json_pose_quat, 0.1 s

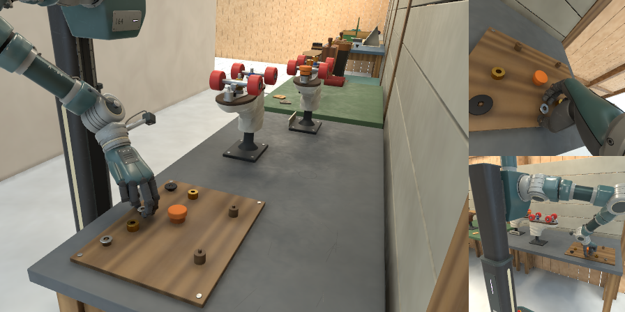R 400 -363 776, 6 -2 -100, 90 -43 7, 31, tips 15 24 124, 24 70 125, 6 70 125, -10 40 66, -22 39 60. Base. Camera 814 -921 1199, -32 86 -40, 93 36 5
{"arm": {"position": [0.400, -0.363, 0.776], "rotation": [0.025, 0.844, 0.535, 0.022], "gripper": 0.031, "thumb": [0.015, 0.024, 0.124], "index": [0.024, 0.070, 0.125], "middle": [0.006, 0.070, 0.125], "ring": [-0.010, 0.040, 0.066], "little": [-0.022, 0.039, 0.060]}, "base": [0.000, 0.000, 0.000]}

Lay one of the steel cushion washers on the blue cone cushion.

{"arm": {"position": [0.400, -0.362, 0.777], "gripper": 0.026, "thumb": [0.015, 0.028, 0.124], "index": [0.024, 0.065, 0.125], "middle": [0.006, 0.065, 0.125], "little": [-0.021, 0.039, 0.060]}}
